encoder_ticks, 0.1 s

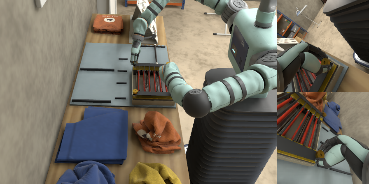R joints 102 62 -129 88 -16 30 86, 525 -242 84, 1 -1 -100, 38 93 -1, 18, tips 12 23 104, 20 54 105, 4 53 105. L joints 80 44 -86 111 113 -51 -26, 345 -1 84, 0 1 -100, 37 93 1, 17, tips 14 -25 104, 21 -53 106, 6 -55 105. Torso joints 259. Base. Camera 563 979 927, -4 -75 -66, -100 1 5
3205,2758,580,3048,1861,2388,3022,18,12,23,104,20,54,105,4,53,105,2954,2549,1067,3310,3334,1472,1753,17,14,-25,104,21,-53,106,6,-55,105,259,0,0,2048

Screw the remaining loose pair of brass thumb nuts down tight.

3292,2747,466,3187,2031,2050,3316,3,14,36,100,19,48,103,5,46,102,2954,2468,1105,3180,3578,1222,1451,2,14,-40,99,19,-44,103,5,-47,102,258,0,0,2048
